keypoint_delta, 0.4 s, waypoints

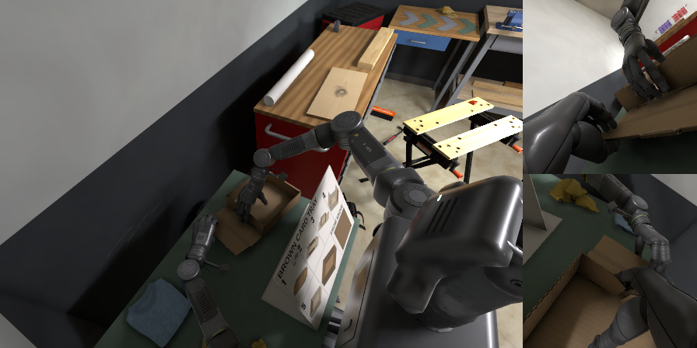R -43 846 523, 10 98 -14, -68 -4 -73, 96, tips 15 -12 123, 21 106 124, 4 106 125, -13 107 122, -28 104 102. L -197 851 464, 9 74 67, -10 67 -73, 13, tips 15 -35 123, 21 -61 125, 4 -64 125, -13 -65 121, -28 -61 110. Base. Camera 1689, -2 76 65, 100 2 0

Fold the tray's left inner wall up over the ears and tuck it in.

R514504515500500500500500500t500499499i500500500m500500500r500500500l500500500 L499499501502499501502505495t500499499i500501500m500503499r500500500l500499500 B500500500
